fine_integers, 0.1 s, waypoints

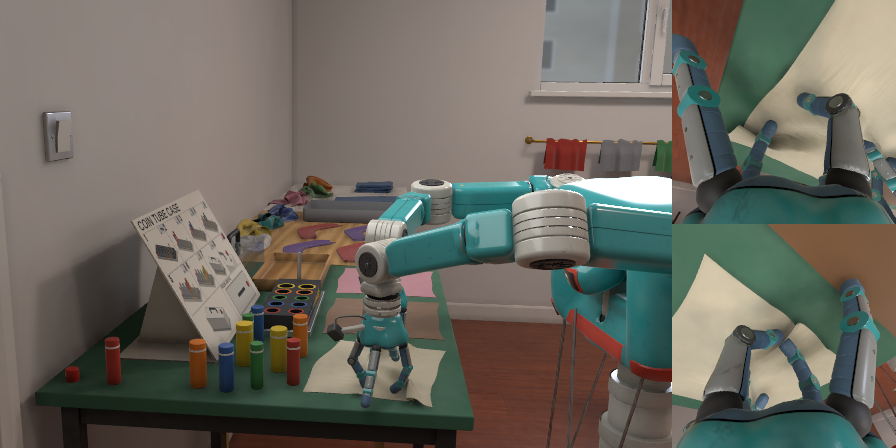R 515 -46 12, -1 0 -100, -91 41 1, 0, tips 0 -10 120, 76 0 122, 0 2 118, -75 0 122. L 549 139 14, -2 0 -100, 91 -41 -1, 35, tips 0 28 123, 95 0 110, 0 -21 124, -95 0 110. Base. Camera 715 1148 481, -8 -98 -19, -100 8 1
51501,-4631,1181,17015,-26375,-108,0,0,-979,11971,7553,0,12207,0,160,11776,-7531,0,12155,54858,13921,1377,-26299,-17081,244,3496,0,2780,12301,9485,0,10984,0,-2056,12417,-9483,0,10986,0,0,0

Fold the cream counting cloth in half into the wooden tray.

51529,-4611,990,17029,-26358,-148,0,0,1684,9505,7515,0,12226,0,-3234,7643,-7531,0,12152,55007,13883,1220,-26208,-17174,331,0,0,-223,10600,9285,0,11184,0,1971,9230,-9283,0,11186,-86,1,1
